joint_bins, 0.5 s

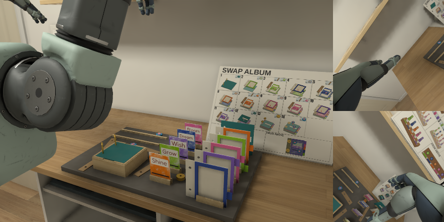R joints 161 15 65 90 75 -33 -18, 457 -80 477, 0 0 -100, 100 0 0, 81, tips 13 -10 103, 18 89 104, 3 90 105, -11 90 102. L joints 169 -15 -58 104 -62 -35 4, 428 336 448, 0 0 -100, -100 0 0, 46, tips 67 -60 78, 22 -116 87, 3 -120 94, -13 -110 93. Torso joints 710. Base. Camera -209 -526 470, 83 45 -33, 47 -88 -3

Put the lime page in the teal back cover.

128 128 128 128 128 128 128 255 128 128 128 128 128 128 128 128 128 128 128 128 128 128 128 128 128 128 128 0 118 140 134 121 171 149 128 176 134 130 166 136 128 128 128 128
